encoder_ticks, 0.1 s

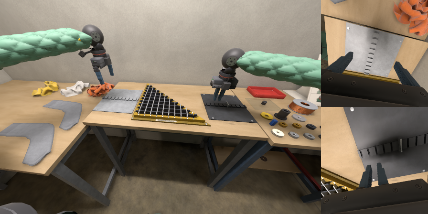R joints 102 56 -94 117 98 -92 61, 680 -254 72, 0 0 -100, 0 -100 0, 15. L joints 116 63 -104 108 -77 95 -46, 716 393 147, 0 0 -100, 100 0 0, 110. Torso joints 489. Base. Head 6 39. Camera 146 10 414, 77 8 -63, 11 -99 0
3210,2689,977,3380,3168,1002,2739,15,3365,2768,868,3273,1177,3129,1524,110,489,0,0,2048,2119,2487

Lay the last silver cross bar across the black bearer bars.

3198,2718,979,3339,3151,995,2671,15,3365,2767,868,3273,1178,3130,1524,110,488,0,0,2048,2118,2487
